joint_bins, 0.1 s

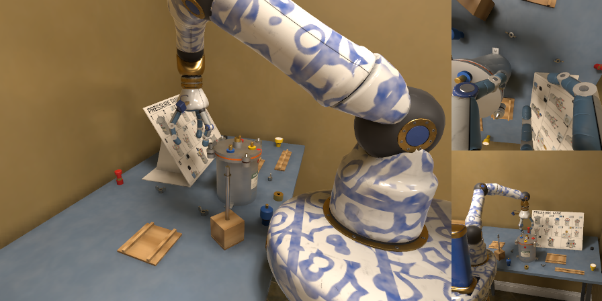R joints -15 53 -67 93 52 71 -40, 504 -221 193, 0 2 -100, 92 -39 -1, 77, tips 0 -46 146, 41 24 147, -40 23 147. Torso joints 583. Base. Camera 179 435 453, 30 -87 -38, -95 -33 0

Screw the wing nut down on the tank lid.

133 129 129 125 128 129 127 138 128 128 128 128 128 128 128 128 128 128 128 128 128
